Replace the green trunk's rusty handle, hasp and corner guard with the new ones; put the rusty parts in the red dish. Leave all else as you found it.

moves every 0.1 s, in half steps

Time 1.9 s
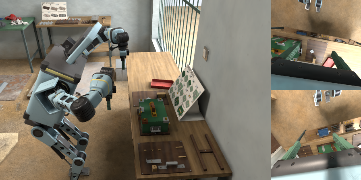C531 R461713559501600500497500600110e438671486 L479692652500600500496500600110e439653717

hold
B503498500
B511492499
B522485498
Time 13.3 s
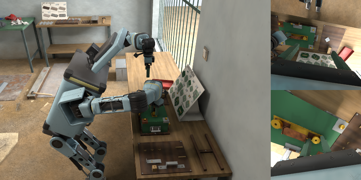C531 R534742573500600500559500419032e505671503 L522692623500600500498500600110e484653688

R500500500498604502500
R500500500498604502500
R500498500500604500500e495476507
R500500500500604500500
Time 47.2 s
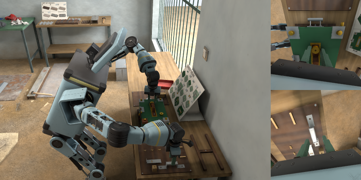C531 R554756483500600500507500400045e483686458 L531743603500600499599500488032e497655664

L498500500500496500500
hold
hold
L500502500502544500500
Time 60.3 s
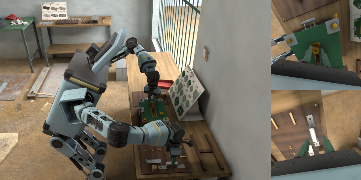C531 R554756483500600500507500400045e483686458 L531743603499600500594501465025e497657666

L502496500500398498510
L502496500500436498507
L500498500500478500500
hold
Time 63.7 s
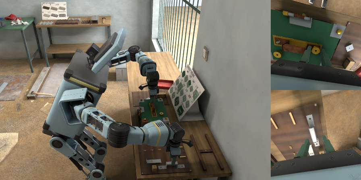C531 R554757483499600500507500400045e483686458 L531743603500600500505500600032e501677673

L500498500500602500500
L500502500500564500500
hold
L500500500
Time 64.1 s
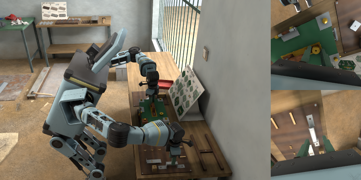C531 R554756483500600500507500400045e483686458 L531743603500600499551500586032e501678674

L500500500500500500488
hold
hold
hold
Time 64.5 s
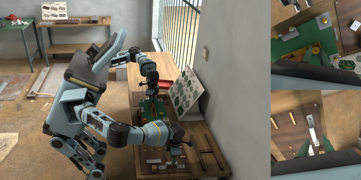C531 R554756483500600500507500400045e483686458 L531742603501600499551500586025e501678674

L500500500500492500500
L500500500500454500494e498486498
L500500500500412500500
L500500500500394500500
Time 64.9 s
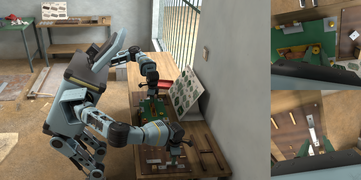C531 R554756483500600500507500400045e483686458 L531742603500600500520500598025e501677673

L500500500498392500500
L500500500498390500500e500486498
L500500500498390500500
L500500500500390500500
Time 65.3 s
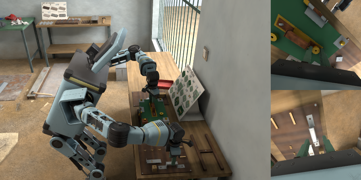C531 R554756483500600500507500400045e483686458 L531742603500600500441500581025e501674673

L500498500500390500500
L500498500498390498500e497480495
L500498500498390498500
L500498500500392498500
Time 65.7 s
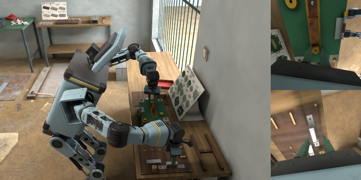C531 R554756483500600500507500400045e483686458 L531742603500600500401500511025e500671672

L500498500500390498500
L500498500498390498500e497482495
L500498500498390498500
L500498500500390500500
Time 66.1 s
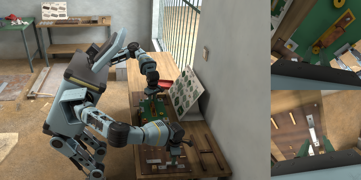C531 R554756483500600500507500400045e483686458 L531742603500600500424500435025e500668671

L500498500500390500500e497482491
L500498500500392498500
L500498500500392498500
L500498500500390500500e493474491
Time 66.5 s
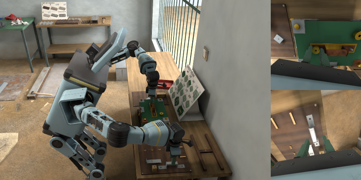C531 R554756483500600500507500400045e483686458 L531743603500600500496500400025e499665670

L500498500498390500500
L502498500500390498500
L502498500500390498500
L502496500498390500500
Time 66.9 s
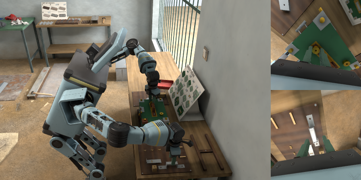C531 R554756483500600500507500400045e483686458 L531743603500600500571500430025e498660667

L502496500498392500500e492474489
L502496500500392498500
L502496500500398498510
L502496500498436498507
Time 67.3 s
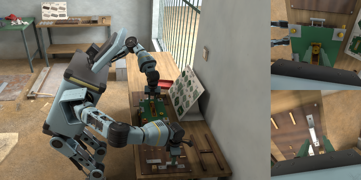C531 R554756483500600500507500400045e483686458 L531742603500600500600500503032e497655664

L500498500500478500500
L498502500500496500500
L500502500500500500500
hold
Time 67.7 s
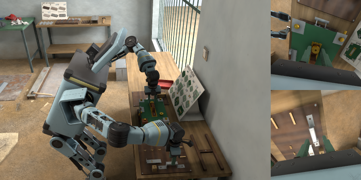C531 R554756483500600500507500400045e483686458 L531742603500600500599500513032e496654664

hold
hold
L498500500500546500500
L498500500502592500500
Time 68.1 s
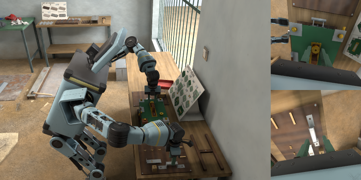C531 R554756483500600500507500400045e483686458 L531742603500600500599500489032e497655665

L500500500502608500500e506520511
L500500500500608500500
L500500500500610500500
L500502500502610500500
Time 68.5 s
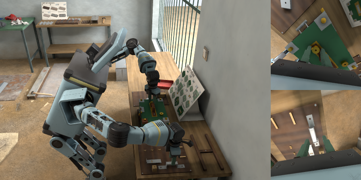C531 R554756483500600500507500400045e483686458 L531742603500600500560500420032e498660668

L500502500502610500500
L500500500502610500500e505518505
L500500500502610500500
L500500500500608502500
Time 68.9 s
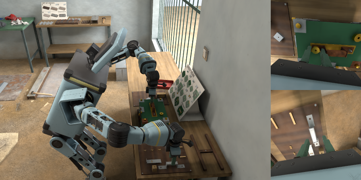C531 R554756483500600500507500400045e483686458 L531742603500600500481500402032e499665669

L500502502500608502500
L500500500500610500500e501510506
L498500500502610500500
L500500500502610500500
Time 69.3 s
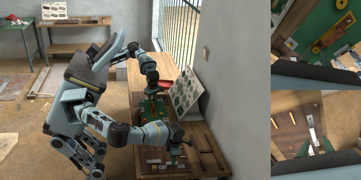C531 R554756483500600500507500400045e483686458 L531742603500600501415500447032e500668671

L500502500500610500500
L500500500500608500500
L500500500500608500500e502508500
L500500500502610502500
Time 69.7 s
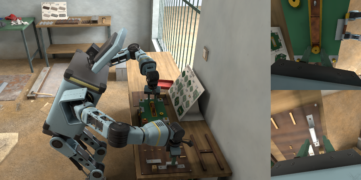C531 R554756483500600500507500400045e483686458 L531742603500600500404500527032e500672672

L500500500502610502500
L500500500500610500500
L500500500500610500500
L500500500502608500500e502508498
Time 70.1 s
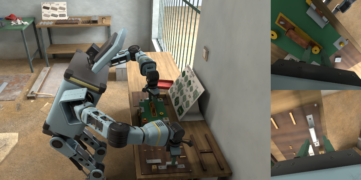C531 R554756483500600500507500400045e483686458 L531742603500600500455500589032e501675673

L500500500502610500500
L500500498500610502500
L500502500500608502500e502510500
L500502500500602500500
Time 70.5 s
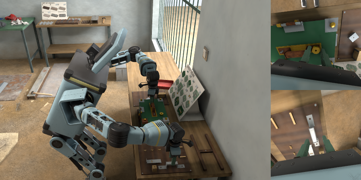C531 R554756483500600500507500400045e483686458 L531742603500600500534500594032e501677674

L500500500500564500500
L500500500500522500500
L500500500
L500500500502500500488
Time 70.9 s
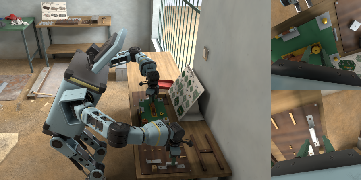C531 R554756483500600500507500400045e483686458 L531742603500600499551500586031e501678674

hold
hold
hold
L500500500500492500500
L500500500500454500496
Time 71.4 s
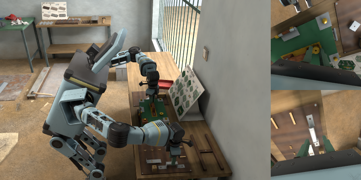C531 R554756483500600500507500400045e483686458 L531742603500600500549500587024e501678674

L500500500498414498500e498488500
L500500500498394498500
L500500500500390500500
L500500500500390500500e501486496
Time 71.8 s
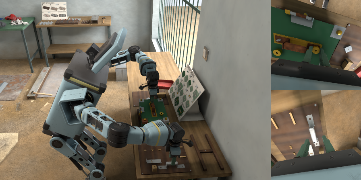C531 R554756483500600500507500400045e483686458 L531742603500600500479500598024e501676673

L500500500498390500500
L500500500498390500500
L500500500500392498500
L500500500500390498500e496482497
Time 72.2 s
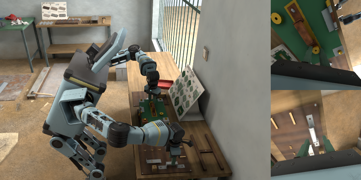C531 R554756483500600500507500400045e483686458 L531742603500600500414500551024e501674672

L500500500498390498500
L500498500498390498500
L500498500498392498500e496484497
L500498500500392500500
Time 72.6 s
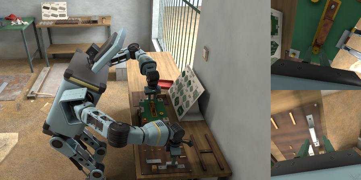C531 R554756483500600500507500400045e483686458 L531742603500600500404500471024e500670672

L500498500500390500500
L500498500500390498500e497482493
L500498500500390498500
L500498500500390498500e495476491
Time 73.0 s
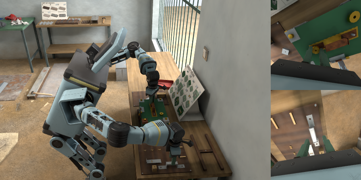C531 R554756483500600500507500400045e483686458 L531742603500600500456500410024e500667670

L500498500500390498500
L500498500498390500500
L500498500498390500500e493476493
L500498500500390500500
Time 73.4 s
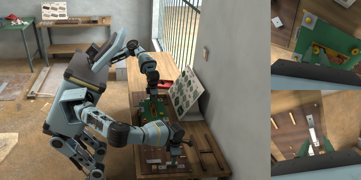C531 R554756483500600500507500400045e483686458 L531742603499600500537500407024e499662669

L502498500500392498500
L502498500500392498500
L500498500498390500500
L500498500498390500500e492474485
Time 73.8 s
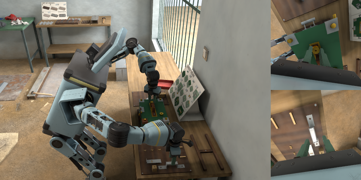C531 R554756483500600500507500400045e483686458 L531742603500600500593500464024e497658666

L500498500500398500500
L500498500500436500500
hold
L500498500
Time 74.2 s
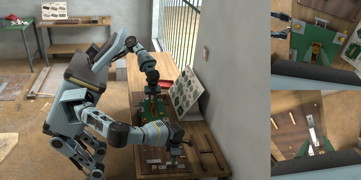C531 R554756483500600500507500400045e483686458 L531742603500600500599500513024e496654664

hold
L500498500
L500498500
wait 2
L502484500
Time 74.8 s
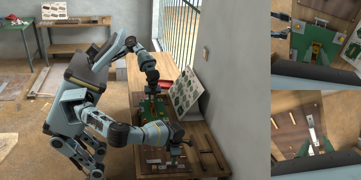C531 R554756483500600500507500400045e483686458 L531741603500600500599501512024e496654664

L504472501
L520476503
L537488508
L547500510
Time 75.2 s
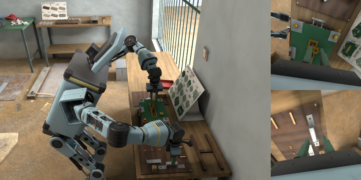C531 R554756483500600500507500400045e483686458 L535737604499600500599501512024e496654664

L549508510
L534516505
L516524503
L506528501500500498500
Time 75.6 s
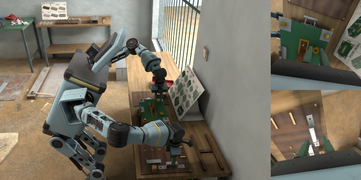C531 R554756483500600500507500400045e483686458 L542740605499600500599501512024e499658662

L502526500
L500516500
L498506500500500500511
hold
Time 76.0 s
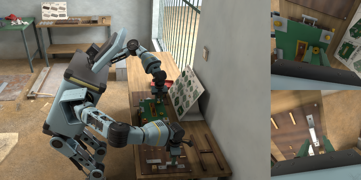C531 R554756483500600500507500400045e483686458 L542744605500600500599500512025e499660662

hold
hold
L502496500
L500472500500504500500
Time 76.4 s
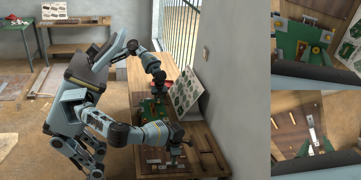C531 R554756483500600500507500400045e483686458 L542744605500600500599500512035e499660662

L500450498500514500500
L499454494500542500500
L496472487500570500500
L494486485500584502500
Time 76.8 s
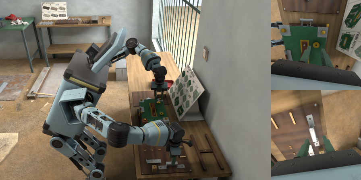C531 R554756483500600500507500400045e483686458 L542735603500600499598500482035e498658663

L494490485500588502500e505508497
L494490485500588500500
L493490483500588500500
L491494482500588502500
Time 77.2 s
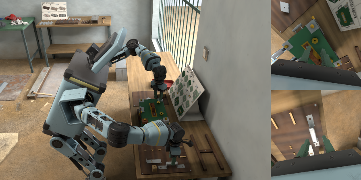C531 R554756483500600500507500400045e483686458 L541732600499600499566500425035e499660663

L491494482498588500500
L489494482498588500500
L487494482498588500500
L487496480500588500500
